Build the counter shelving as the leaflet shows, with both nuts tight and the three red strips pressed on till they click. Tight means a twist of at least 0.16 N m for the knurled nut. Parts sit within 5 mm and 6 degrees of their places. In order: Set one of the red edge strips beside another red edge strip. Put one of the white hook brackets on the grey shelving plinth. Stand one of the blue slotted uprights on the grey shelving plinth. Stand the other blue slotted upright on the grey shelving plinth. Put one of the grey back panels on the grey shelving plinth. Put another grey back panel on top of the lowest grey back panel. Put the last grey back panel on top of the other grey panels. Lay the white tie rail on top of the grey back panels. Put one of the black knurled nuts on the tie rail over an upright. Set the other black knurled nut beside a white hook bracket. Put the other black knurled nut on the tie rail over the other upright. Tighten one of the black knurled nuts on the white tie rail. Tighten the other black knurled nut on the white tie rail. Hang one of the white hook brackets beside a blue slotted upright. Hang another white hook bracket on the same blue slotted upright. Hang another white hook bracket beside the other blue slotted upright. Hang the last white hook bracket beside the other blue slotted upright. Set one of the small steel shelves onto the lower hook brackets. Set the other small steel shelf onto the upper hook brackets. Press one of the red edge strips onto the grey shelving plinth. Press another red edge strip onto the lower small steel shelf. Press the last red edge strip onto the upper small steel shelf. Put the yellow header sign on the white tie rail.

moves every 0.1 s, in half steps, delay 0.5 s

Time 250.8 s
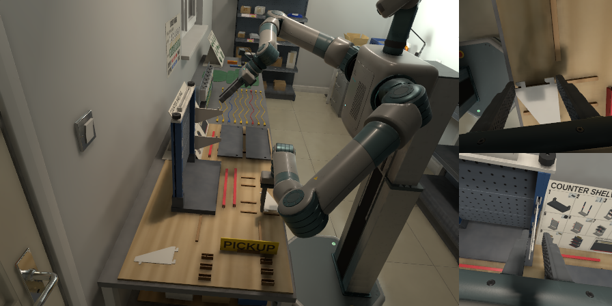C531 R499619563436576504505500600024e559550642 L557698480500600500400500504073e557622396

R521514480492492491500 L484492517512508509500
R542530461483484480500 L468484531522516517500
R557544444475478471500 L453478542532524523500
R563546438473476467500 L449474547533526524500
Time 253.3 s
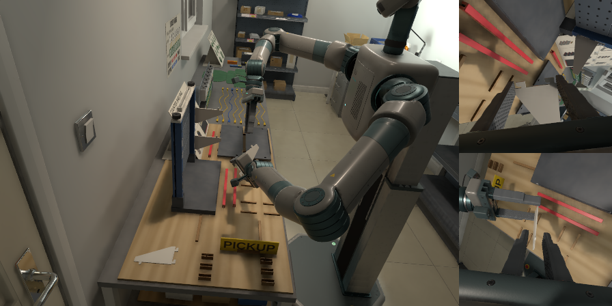C531 R530642533496585448478550584025e561570647 L521673513478552583439427530073e561608382

hold
R503500501
L504496502
hold
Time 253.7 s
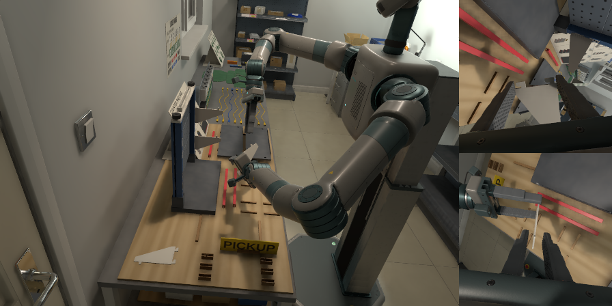C531 R530642533496585448478550584025e561570647 L520673514478550584440425529073e560608382

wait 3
R500524484
R497550469
R498572454
R496578451e461548451
R499578452e464548452
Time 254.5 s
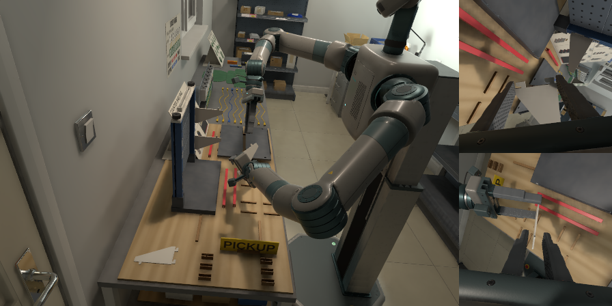C531 R530642533496585448478550584025e561570647 L520672514478550584440425529073e560608382

R500576453e467546452
R500564461 L504498500
R499550468
R499530479
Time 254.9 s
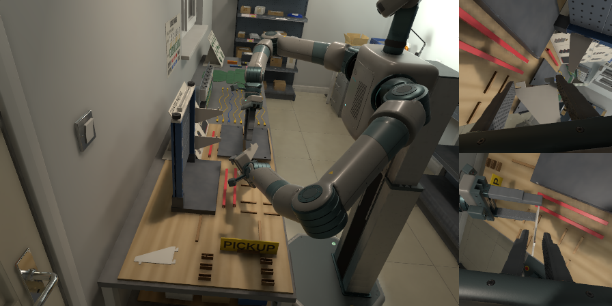C531 R529650528496585448478550584025e558574643 L520672514478550584440425529073e560608382

hold
hold
R503498501500500500475
hold
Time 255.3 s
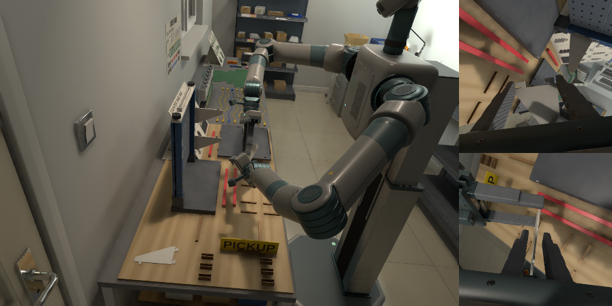C531 R529662521496585448478550584025e552581636 L520672514478550584440425529073e560608382

R503498501
hold
hold
hold
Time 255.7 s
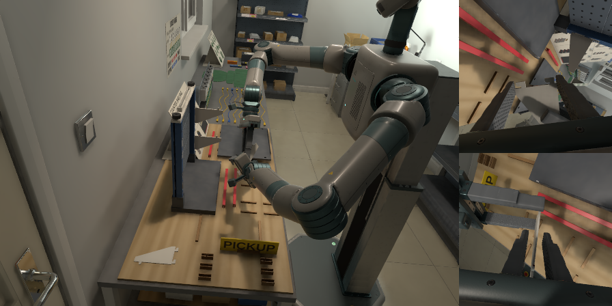C531 R528665519496585448478550584025e551584633 L520672514478550584440425529073e560608382

hold
hold
hold
R503496501
hold
hold
L504498502500500500517
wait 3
R503498501 L505492490
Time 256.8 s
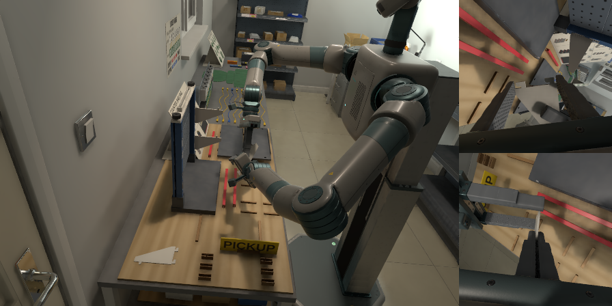C531 R528665519496585448478550584002e551584633 L520672514478550584440425529073e560608382

L511478468
L516466446
L518458433
L519464442
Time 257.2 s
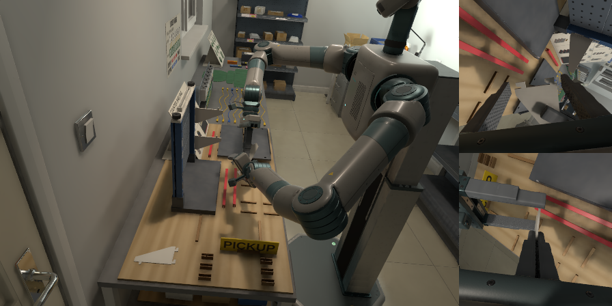C531 R529665519496585448478550584002e551584633 L520672514478550584440425529090e560608382

L513476464
hold
hold
hold
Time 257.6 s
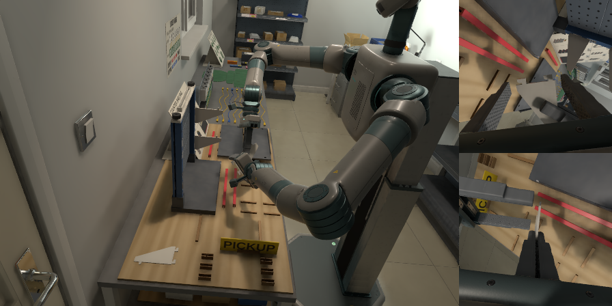C531 R529665519496585448478550584002e551584633 L522669509478550584440425529090e562605379

hold
R475502478508508509500 L507476461488494496500
R447508455517516520500 L509454422477488493500
R425512433523522530500 L511434386468480489500
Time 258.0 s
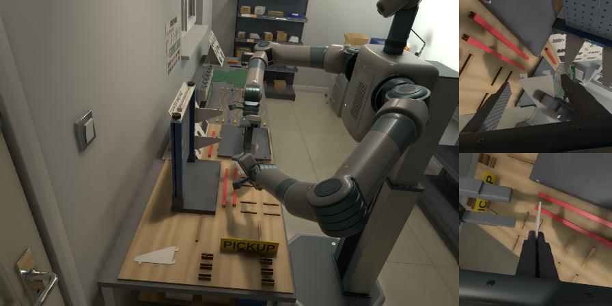C531 R529665519496585448478550584002e551584633 L523665502478550584440425529090e565596373

R415510425526524536500 L513428375466478486500
R414508423527526537500e438510360 L515426374465478484500
R412508425527526537500e444508354 L516426376463478485500
R413508426526526536500e452508347 L516426376463480485500
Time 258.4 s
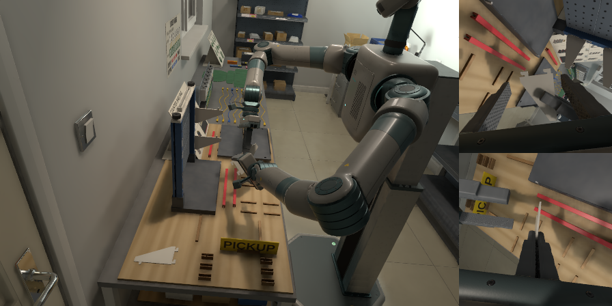C531 R527666518494586450479548585002e550584633 L524664500477553582439427530090e565595373

R413506429526526536500e461510343 L516424376463480485500
R414506428526526536500e471510335 L517424373463478485500
R414504428527526537500 L517422373462478483500
R417504429527526537500 L518422372462478483500
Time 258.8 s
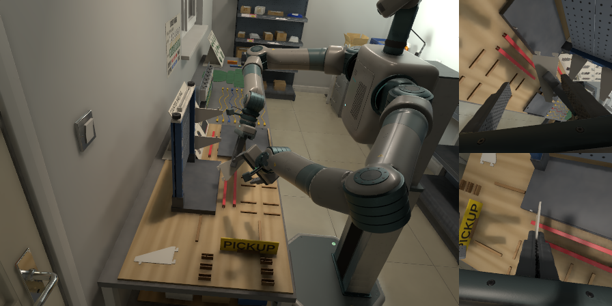C531 R515668507475589463482534592002e541586614 L525654482473566570431436534090e575581362

R422502433526524536500 L517422373462478483500
R445500451518518526500 L516422371463478485500
R470496474 L517420370463478485500
L518420372462478483500
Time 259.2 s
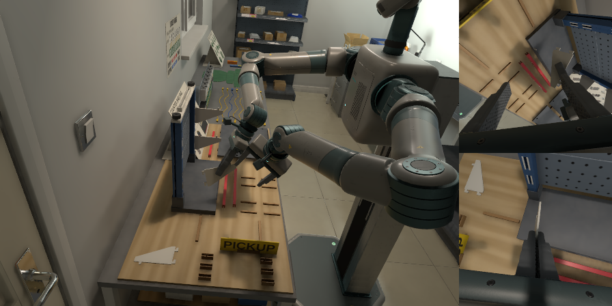C531 R499670494452586484492514599002e534587590 L527641459472582549421451537090e588570355

L518422379463480485500
L514442415472486489500
L508466451
hold
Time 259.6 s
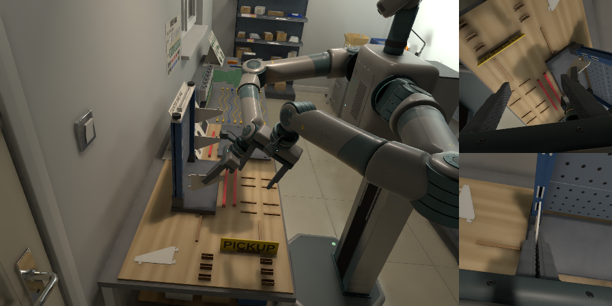C531 R488671484438579501503501600002e533589564 L529631441474592531414464536090e597565352

hold
hold
hold
hold
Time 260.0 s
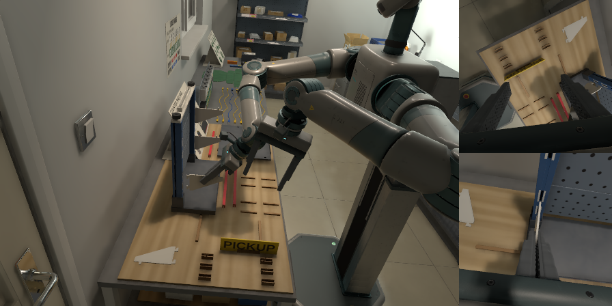C531 R487671483436577502504500600002e533590562 L532618420480597509408478531090e601562351

Le500494500
R502496503
L502496503
hold
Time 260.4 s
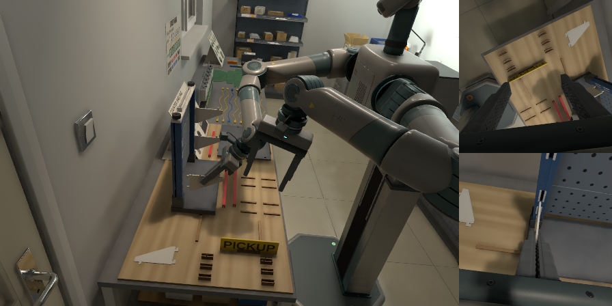C531 R487671483436577503504500600002e533590561 L532617419480598507407479531090e601562351

hold
hold
hold
R488496503
